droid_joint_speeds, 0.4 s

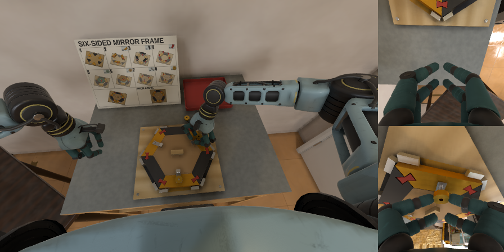R joints 81 37 -103 102 103 -65 -165, 377 -52 55, -29 30 -91, -71 -70 0, 20, tips 18 -18 109, 19 19 109, -19 14 107, -19 -14 106. L joints 117 84 -124 135 -93 83 -128, 341 290 140, 0 0 -100, -100 -1 0, 7, tips 19 12 131, 19 -11 131, -19 -12 131, -19 11 131. Torso joints 751. Base. Head -5 58. Camera 122 -5 586, 53 -5 -85, -9 -100 0

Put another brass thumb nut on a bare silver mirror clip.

[-0.03, -0.01, -0.01, -0.02, -0.02, 0.02, -0.01, 0.95, 0.000, 0.000, 0.000, 0.000, 0.000, 0.000, 0.000, 0.000, 0.000, 0.000, 0.000, 0.000, 0.00, 0.00, 0.00, 0.00, 0.00, 0.00, 0.00, 0.93, 0.000, 0.000, 0.000, 0.000, 0.000, 0.000, 0.000, 0.000, 0.000, 0.000, 0.000, 0.000, 0.000, 0.000, 0.000, 0.000, 0.00, 0.00]
